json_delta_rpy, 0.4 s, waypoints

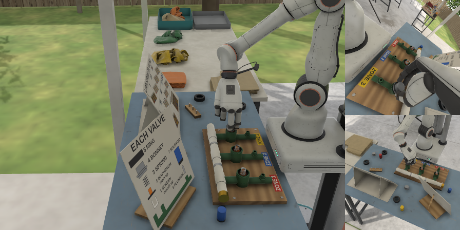R 345 -44 955, -1 -19 -98, 4 98 -19, 25, tips 22 42 176, 34 88 178, 9 88 178, -14 60 79, -31 60 72. Base. Camera 561 1189 1723, 2 -86 -51, -100 -2 -1

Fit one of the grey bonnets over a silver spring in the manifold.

{"arm": {"position": {"x": 0.0, "y": 4.2, "z": -3.3}, "rotation": {"roll": 0.4, "pitch": -0.4, "yaw": 0.0}, "grip": 0.08, "thumb": {"thumb_x": 0.6, "thumb_y": 12.3, "thumb_z": -3.2}, "index": {"index_x": -1.2, "index_y": -6.1, "index_z": -1.7}, "middle": {"middle_x": -0.3, "middle_y": -6.6, "middle_z": -2.8}, "ring": {"ring_x": -0.3, "ring_y": 0.3, "ring_z": -0.2}, "little": {"little_x": 0.8, "little_y": -0.5, "little_z": 0.6}}}
